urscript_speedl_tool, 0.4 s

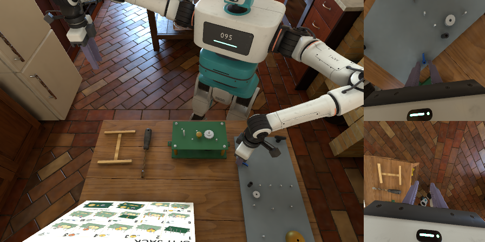R -373 532 664, 0 100 0, 2 0 100, 40. L 224 784 329, 0 100 0, -63 0 -78, 27. Base. Camera 812, -3 83 56, 100 3 0

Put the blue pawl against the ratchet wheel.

speedl(in_tool([0.000, 0.000, 0.000, 0.00, 0.00, 0.00]), a=5) # right
rq_move(175) # right
speedl(in_tool([0.001, 0.000, 0.010, 0.01, -0.02, 0.00]), a=5) # left
rq_move(255) # left
set_base([0.000, 0.000, 0.000])
